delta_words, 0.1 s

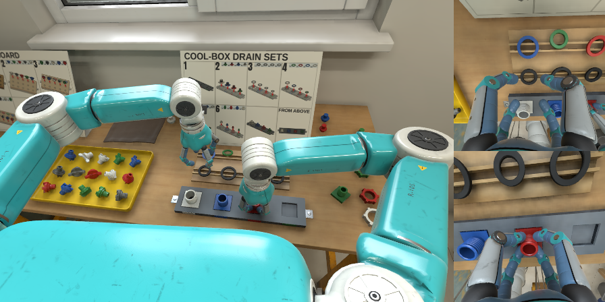R 33 600 293, -1 100 4, 52 3 -85, 20, tips 0 -17 122, 17 0 122, 0 16 121, -17 0 122. L -115 545 422, 0 100 0, 82 0 57, 52, tips 0 32 123, 32 0 123, 0 -33 123, -32 0 123. Base. Camera 630, -6 78 63, 100 8 0

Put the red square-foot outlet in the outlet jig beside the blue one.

R right 1 down 1 tipaway 0 close 14t500501499i499500499m500499499r501500499 L right 0 open 10t500505500i505500500m500495500r495500500 B500500500
